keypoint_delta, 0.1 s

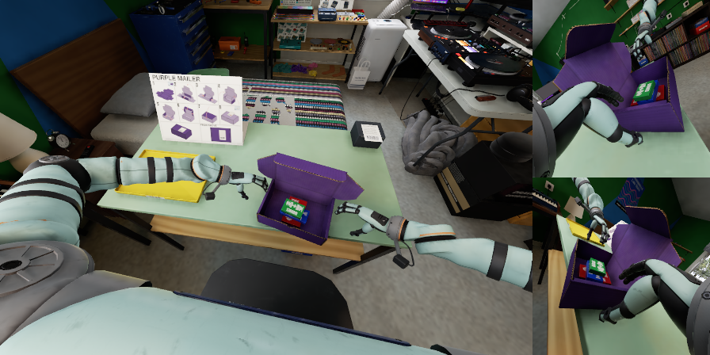R 244 537 204, -44 89 12, -52 -37 77, 64, tips 13 1 105, 18 78 105, 4 77 105. L -43 547 316, 41 90 -16, -90 36 -24, 64, tips 13 -1 104, 18 -78 105, 3 -78 105. Base. Head 10 52. Camera 640, -1 82 57, 100 1 0

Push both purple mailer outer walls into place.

R463517514515505499510506507t500500500i500500500m500500500 L524512496490504503500503502t500500500i500500500m500501500 B500500500
